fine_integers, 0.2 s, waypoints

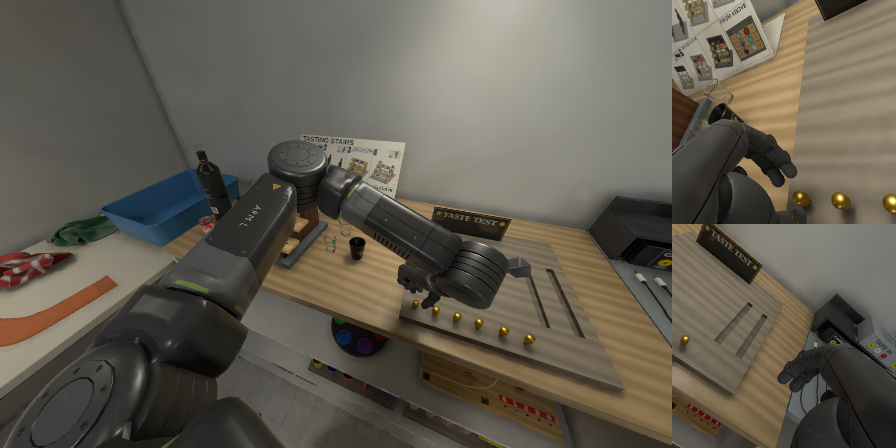R 400 -302 233, 9 2 -100, 96 26 9, 72, tips 15 3 125, 24 90 126, 6 90 125, -10 40 66, -21 39 59. L 443 97 73, 0 0 -100, -70 -71 0, 25, tips 15 -26 125, 24 -67 125, 7 -67 125, -10 -40 66, -21 -39 60. Base. Head 37 34. Camera 85 51 511, 63 50 -59, 60 -80 -3
40043,-30210,23287,18743,24518,1106,7210,1522,286,12456,2387,8992,12554,637,9000,12546,-1024,4049,6594,-2143,3878,5932,44277,9700,7296,29046,-11955,44,2545,1534,-2637,12466,2356,-6702,12526,652,-6661,12522,-995,-4024,6618,-2148,-3904,5992,0,0,0,6500,6004

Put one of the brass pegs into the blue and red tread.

40040,-30190,23287,18857,24472,1066,7207,1527,294,12458,2384,9009,12553,634,9017,12547,-1034,4059,6517,-2163,3871,5866,44048,10012,4576,29010,-12043,41,2567,1543,-2607,12424,2364,-6677,12489,650,-6628,12527,-1033,-4026,6637,-2149,-3891,5988,-4,-41,-9,6496,6004
